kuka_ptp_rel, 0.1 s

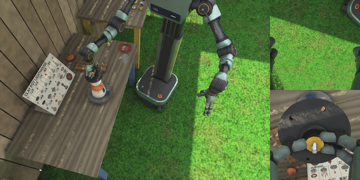R joints 52 3 42 2 -94 -10, 661 -272 295, 0 0 -100, 99 14 0, 19, tips 0 -21 129, 12 15 130, -12 15 130. L joints 15 50 88 51 -103 33, 467 512 338, 1 -1 -100, -83 -56 0, 126, tips 0 79 143, 12 -78 144, -12 -78 144. Torso joints 881. Base. Camera 1168 414 1444, -42 -26 -87, -54 84 0

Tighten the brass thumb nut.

R: PTP_REL {A1 0.07, A2 0.00, A3 -0.13, A4 -0.03, A5 0.03, A6 11.80}
R: GRIP(3.9)
